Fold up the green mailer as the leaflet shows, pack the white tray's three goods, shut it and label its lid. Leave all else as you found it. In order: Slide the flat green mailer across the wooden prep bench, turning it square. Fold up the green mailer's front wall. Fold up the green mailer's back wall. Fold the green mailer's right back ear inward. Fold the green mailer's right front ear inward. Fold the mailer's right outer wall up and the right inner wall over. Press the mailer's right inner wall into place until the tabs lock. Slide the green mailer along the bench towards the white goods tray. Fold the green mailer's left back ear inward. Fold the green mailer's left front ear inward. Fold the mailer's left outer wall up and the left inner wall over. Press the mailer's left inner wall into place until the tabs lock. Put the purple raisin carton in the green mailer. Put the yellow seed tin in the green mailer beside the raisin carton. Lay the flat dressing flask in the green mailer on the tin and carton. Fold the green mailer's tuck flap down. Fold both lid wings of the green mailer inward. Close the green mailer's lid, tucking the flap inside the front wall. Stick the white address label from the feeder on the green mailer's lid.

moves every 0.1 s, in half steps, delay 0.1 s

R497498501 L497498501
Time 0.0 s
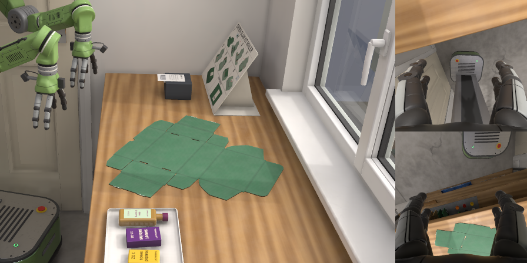C527 R394702650500600500515500599126t518426647i518574647m482574647r482426647e326667673 L406701732500600500484500401126t518574647i518426647m482426647r482574647e342660769

B503498494
B509494480
L501500498 B517489462
B522484448
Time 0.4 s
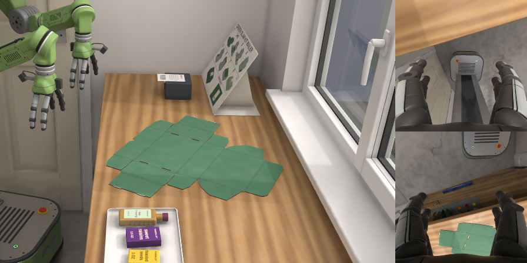C527 R392701646500600500519500598126t518426647i518574647m482574647r482426647e326667671 L407701727500600500480500402126t518574647i518426647m482426647r482574647e344660767

B525482443
R503504493 B524483446
B520487456
B512492472
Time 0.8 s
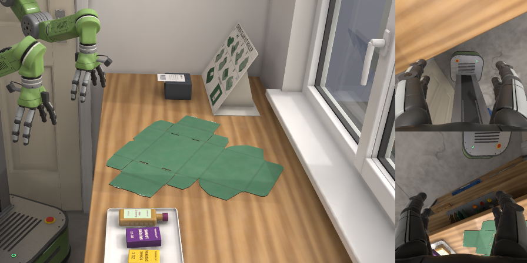C527 R388703620499600501536499593126t518426647i518574647m482574647r482426647e325667658 L417702698500600501463501407126t518574647i518426647m482426647r482574647e361660749

hold
hold
hold
hold
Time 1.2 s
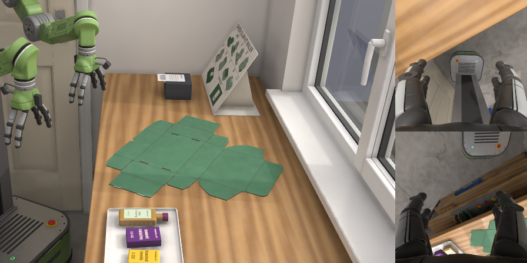C527 R385701620500600500538500592126t518426647i518574647m482574647r482426647e325667657 L416701697500600500462500408126t518574647i518426647m482426647r482574647e362660747

hold
hold
hold
hold
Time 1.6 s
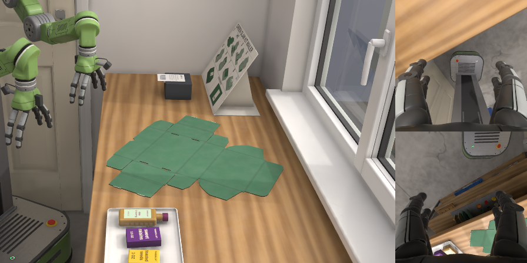C527 R386702619500600501538500592126t518426647i518574647m482574647r482426647e325667657 L417701696500600500462500408126t518574647i518426647m482426647r482574647e363660747

hold
hold
R533476487494500487500t500504500i500496500m500496500r500504500e516498491 L515468495492500482500t500495500i500505500m500505500r500495500
R569454472490500477500t500510500i500490500m500490500r500510500 L531436487486500464500t500490500i500510500m500510500r500490500
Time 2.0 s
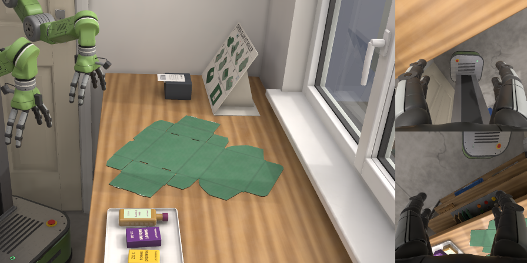C527 R386701619501600500538500592126t518426647i518574647m482574647r482426647e325667657 L417700696502600500462500408126t518574647i518426647m482426647r482574647e363660747

R581444466488500471500t500512500i500488500m500488500r500512500e539494477 L536424484482500458500t500488500i500512500m500512500r500488500e493504506
R581444466488500471500t500510500i500489500m500489500r500511500 L536430486483500461500t500490500i500511500m500511500r500489500
R582444468489500470500t500507500i500489500m500489500r500511500 L520456493489500474500t500493500i500511500m500511500r500489500
R577446470489500470500t500505500i500489500m500489500r500511500 Lt500495500i500511500m500511500r500489500
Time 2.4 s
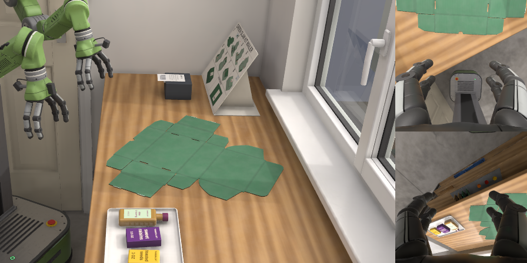C527 R405690611521598492538500592105t518439647i518560647m482560647r482440647e333666652 L425685692530595488462500408105t518560647i518440647m482440647r482560647e360662749

R546466482492500482500t500505500i500489500m500489500r500511500 Lt500495500i500511500m500511500r500489500
R515486495497500492500t500506500i500496500m500496500r500504500 Lt500494500i500504500m500504500r500496500
Rt500507500i500496500m500496500r500504500 Lt500493500i500504500m500504500r500496500
Rt500499500i500497500m500497500r500503500 Lt500501500i500504500m500504500r500496500
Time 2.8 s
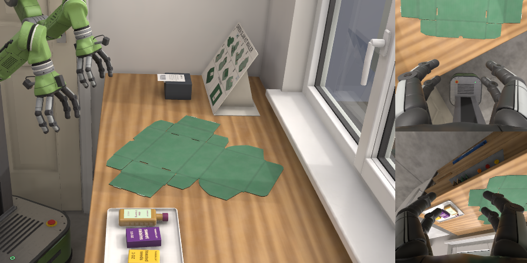C527 R414684608531594488538499592088t518446647i518550647m482550647r482450647e339667649 L426685692531594487462500408088t518554647i518450647m482450647r482550647e360663750

R497498501t500506500i500483499m500483499r500517499 Lt500494500i500517499m500517499r500483499
Rt500501500i500499500m500499500r500501500 Lt500499500i500501500m500501500r500499500
Rt500506500i500496500m500496500r500504500 Lt500494500i500504500m500504500r500496500
Rt500502500i500508500m500508500r500492500 Lt500499500i500492500m500492500r500508500
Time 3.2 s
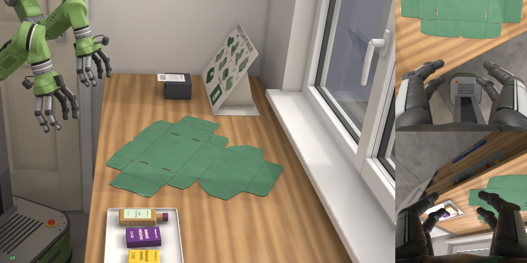C527 R413684608531594488538500592077t518451647i518543647m482543647r482457647e339668649 L426685692531594487462500408076t518549647i518457647m482457647r482543647e360663750

L505498504501498496500
L513496510503496493500
L525494514504494489500
L536494519506492485500
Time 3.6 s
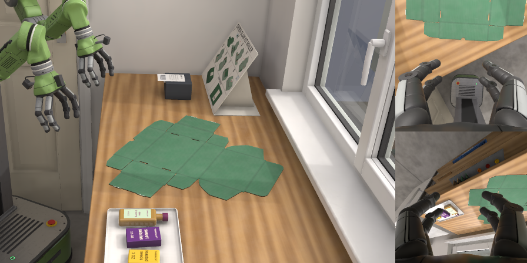C527 R413684608531594488538500592079t518452647i518548647m482548647r482452647e339668649 L428684694535593489464503407080t518548647i518453647m482453647r482547647e360663750

L548490526508490480500e500498500
L556484531508488475500e499496502
L563478536510486470500e502500501
L572472542512486464500e503504499
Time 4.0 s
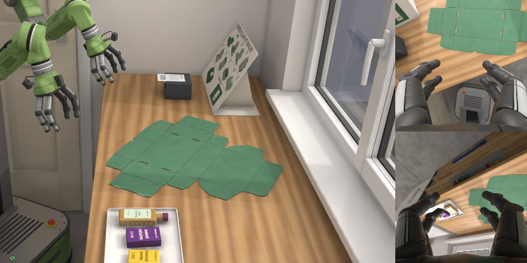C527 R413684608531594488538499593080t518452647i518548647m482548647r482452647e339667649 L440682700550587498473513405080t518548647i518452647m482452647r482548647e360663749

L576462546514486460500e503502499
L579452549515484457500e504502500
L579442549517484453500e505502498
L580430547518488449500e505504498
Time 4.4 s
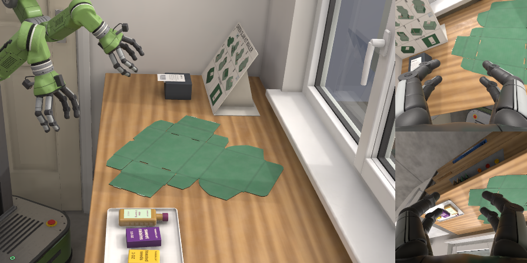C527 R413684608531594488538500592080t518452647i518548647m482548647r482452647e339667649 L460671711574565515493531405080t518548647i518452647m482452647r482548647e361663748

L576418546520490445500e504504500
L571410539521494442500e504504500
L562400529524498441500e504504500
L553396517526502441500e504506500
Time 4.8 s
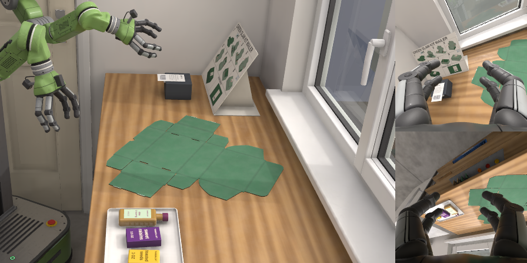C527 R413684608531594488538500592080t518452647i518548647m482548647r482452647e339667649 L475654719591533526510543410080t518548647i518452647m482452647r482548647e363663748

L543394504528508442500e507506499
L535396488531514444500e507506499
L525404469534520447500e507504499
L517418451538526453500e507504499
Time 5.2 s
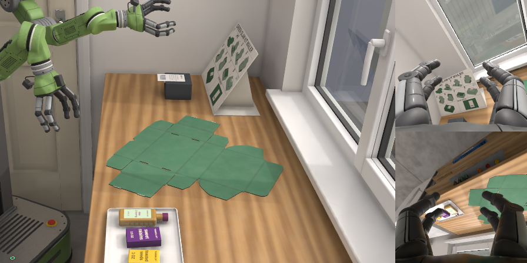C527 R413684608531594488538500592080t518452647i518548647m482548647r482452647e339667649 L485627717597483519525556421080t518548647i518452647m482452647r482548647e365664747

L513438436540532460500e509504499
L508456421542536465500e510504497
L502476410543540472500e512504498
L496492402542544480500e514502497
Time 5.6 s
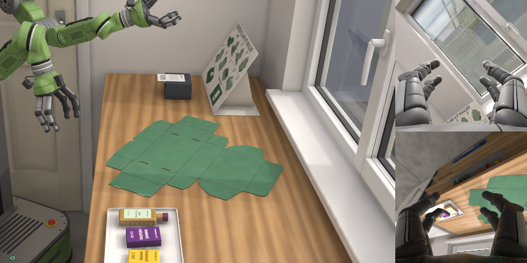C527 R413684608531594488538500592080t518452647i518548647m482548647r482452647e339667649 L487617702591460492524570433080t518548647i518452647m482452647r482548647e366664746

L492500397539548490500
L486504400536550497500
L480508404533552503500e525496491
L479518414530548510500e528494490
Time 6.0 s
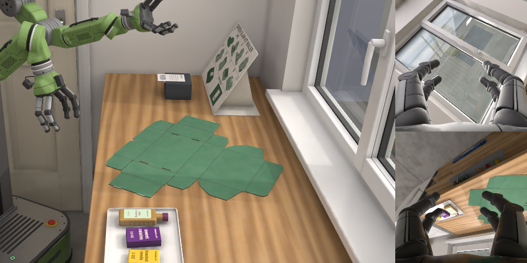C527 R413684608531594488538500592080t518452647i518548647m482548647r482452647e339667649 L485618679579462451509585448080t518548647i518452647m482452647r482548647e370664745

L480534427534542518500e528492490
L481546441536536523500e529490492
L484554459536530528500e529490492
L490560477537522530500e529488492
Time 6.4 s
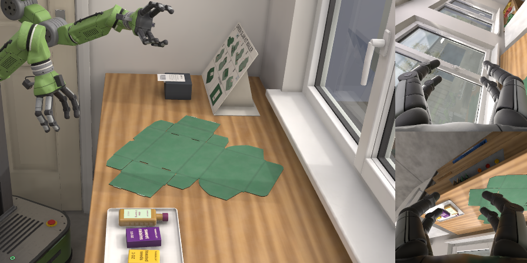C527 R413684608531594488538500592080t518452647i518548647m482548647r482452647e339668649 L481627663564488424484594471080t518548647i518452647m482452647r482548647e375662743

L494564493539514531500e528486494
L496566509539508533500e526486493
L499564523539502533500e526486495
L503558536537496530500e526486495
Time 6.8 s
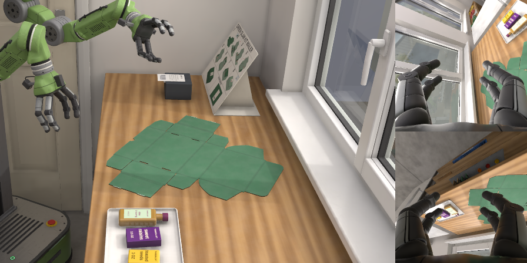C527 R413684608531594488538500592080t518452647i518548647m482548647r482452647e339668649 L480642663556524420460592499080t518548647i518452647m482452647r482548647e381660741

L504552545536492529500e524486494
L503548551535488527500e523486496
L504540553532486523500e520486493
L505534558530484523500e518488492
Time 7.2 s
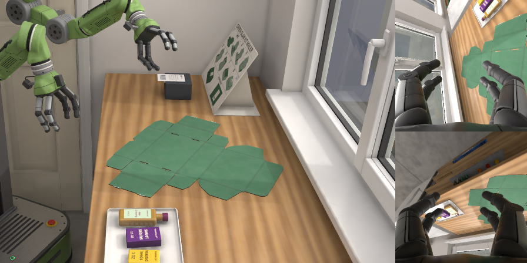C527 R413684608531594488538500592080t518452647i518548647m482548647r482452647e339668649 L481655673553554434442579518080t518548647i518452647m482452647r482548647e385658740

L503528557527484519500e517488494
L502520555524484516500e515490495
L501514550521484513500e513490494
L501512546519484512500e511490494
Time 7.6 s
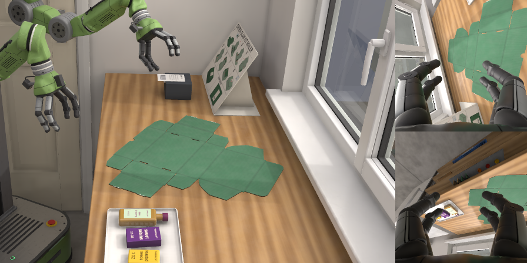C527 R413684608531594488538500592080t518452647i518548647m482548647r482452647e339667649 L482661685551571452429566524080t518548647i518452647m482452647r482548647e388656740

L501508539516486509500e510492496
L500504532512490507500e508494497
L498502525509492506500e506496496
L499500514506496502500e503498497
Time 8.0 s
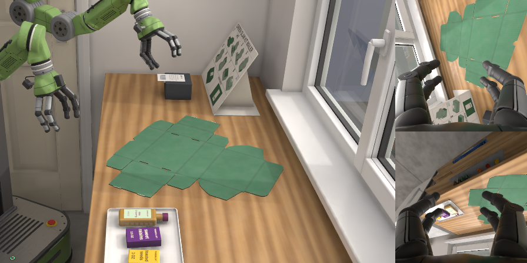C527 R413684608531594488538500592080t518452647i518548647m482548647r482452647e339667649 L483663694550579465423559523080t518548647i518452647m482452647r482548647e390654739

L497500507504498501500e503498497
Le501498496
hold
hold
hold
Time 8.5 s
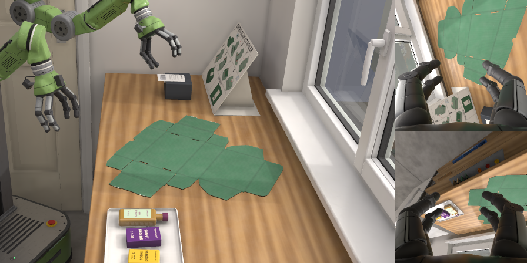C527 R413684608531594488538500592080t518452647i518548647m482548647r482452647e339667649 L482663695550580467422558523080t518548647i518452647m482452647r482548647e390654739

hold
L497498501
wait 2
L497498501
R496500499497500501500
R497502492493500501500
R496504483490500503500
R493504475485498505500
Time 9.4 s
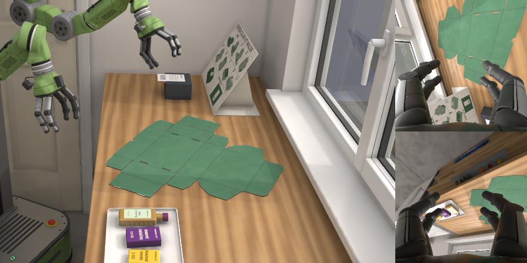C527 R413685606530594485538503592080t518452647i518548647m482548647r482452647e338668649 L482663695550580467422558523080t518548647i518452647m482452647r482548647e390654739

R490506466478498506500
R487506456473498509500
R485504451468498511500e496504505
R484500444462496513500e493504506
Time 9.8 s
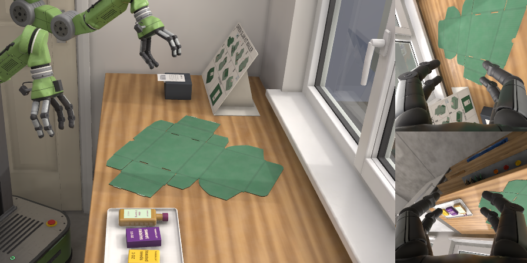C527 R411686596525591466535524590080t518452647i518548647m482548647r482452647e338669650 L482663695550580467422558523080t518548647i518452647m482452647r482548647e390654739

R483494439457494515500e493506508
R482488437452492517500e492508510
R483480435449490520500e490508509
R487468435444488523500
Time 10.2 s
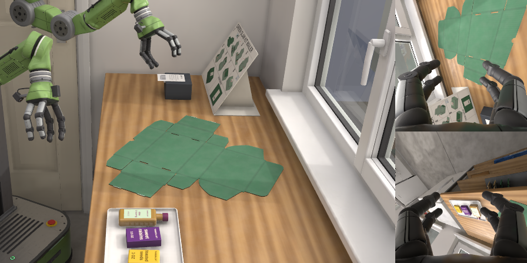C527 R407684581516577439525557579080t518452647i518548647m482548647r482452647e336670652 L482663695550580467422558523080t518548647i518452647m482452647r482548647e390654739

R492456439438486525500
R498446445436482526500
R507434455434478530500
R520424471430476534500e487510510
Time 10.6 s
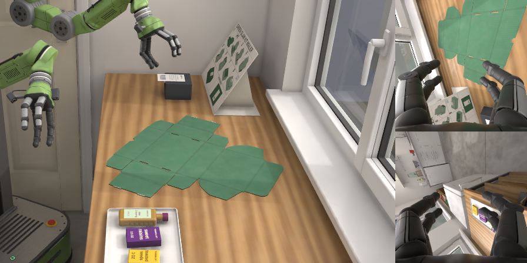C527 R407674569513551415505586551080t518452647i518548647m482548647r482452647e335673653 L482663695550580467422558523080t518548647i518452647m482452647r482548647e390654739

R533418487428472536500e486508509
R547414506427470537500e487510510
R561410525425466537500e488510508
R575406543425464537500e491506505
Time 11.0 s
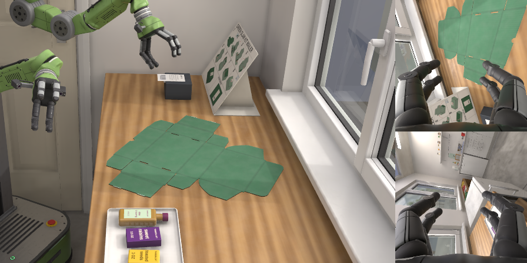C527 R416655567525507403473596500080t518452647i518548647m482548647r482452647e332674655 L482663695550580467422558523080t518548647i518452647m482452647r482548647e390654739

R588408561425462537500e497504503
R593412574428460534500e503500499
R595416585431458533500e508498497
R593422596431458533500e513494494
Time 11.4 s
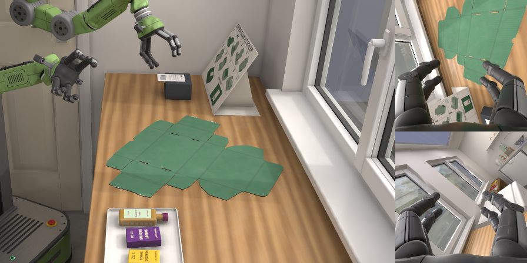C527 R438632583557466425458566438080t518452647i518548647m482548647r482452647e333674656 L482663695550580467422558523080t518548647i518452647m482452647r482548647e390653739

R590434603434458532500e518490492 Le500500500
R583448604437460533500
R576462601439462534500
R566480598440464536500
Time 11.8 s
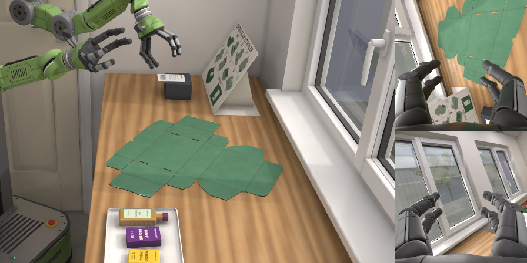C527 R458620606583457464470519407080t518452647i518548647m482548647r482452647e337671654 L482663695550580467422558523080t518548647i518452647m482452647r482548647e390653739

R557498594441466539500e525486486
R546516585442468542500
R536534571446472543500
R526546558450474545500
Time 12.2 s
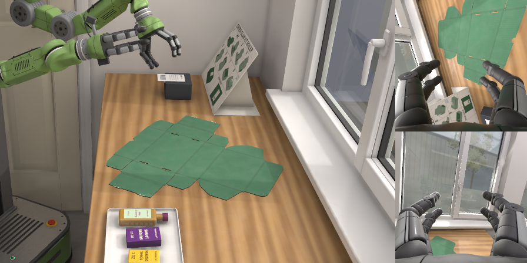C527 R469623623596473496489477403080t518452647i518548647m482548647r482452647e341669652 L482663695550580467422558523080t518548647i518452647m482452647r482548647e390654739

R514554545451478547500
R504560527451482547500 L497498501
R495562513455484547500e520482487
R487562501458488546500e522486487
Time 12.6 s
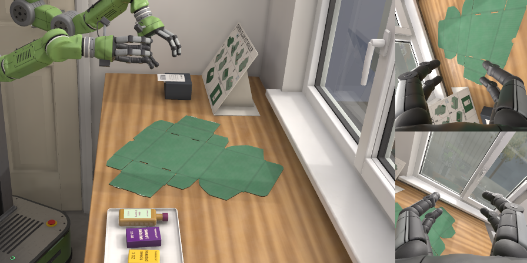C527 R472639632598513515520442421080t518452647i518548647m482548647r482452647e345663650 L482663695550580467422558523080t518548647i518452647m482452647r482548647e390654739

R478560489461490545500
R473556481464494542500
R467550474467496540500
R463542470469498539500
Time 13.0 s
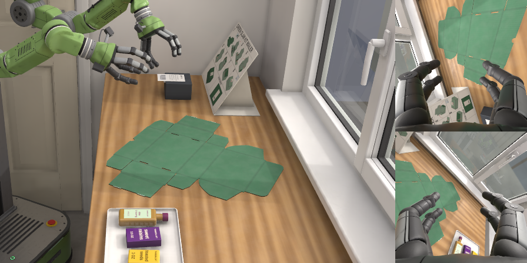C527 R466652628588546511543432440080t518452647i518548647m482548647r482452647e348660648 L483663695550580467422558523080t518548647i518452647m482452647r482548647e390654739

R460536467472498538500e514484491
R458530464473500535500e516486493
R460522465477502530500e513488494
R461516467481502527500e511488494
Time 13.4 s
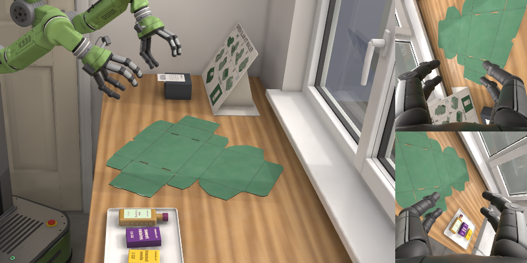C527 R458659621575566501558434452080t518452647i518548647m482548647r482452647e350657647 L482663695550580467422558523080t518548647i518452647m482452647r482548647e390654739

R464514471481502525500e510490496
R469508475485502522500
R473506481489502517500
R479504483491502512500
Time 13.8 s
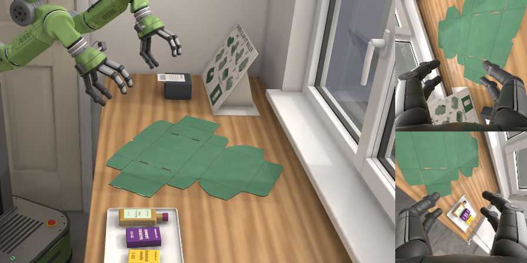C527 R450663614562578491569440460080t518452647i518548647m482548647r482452647e351655646 L482663695550580467422558523080t518548647i518452647m482452647r482548647e390654739

R483502489494502509500
R490500494496500505500
hold
hold
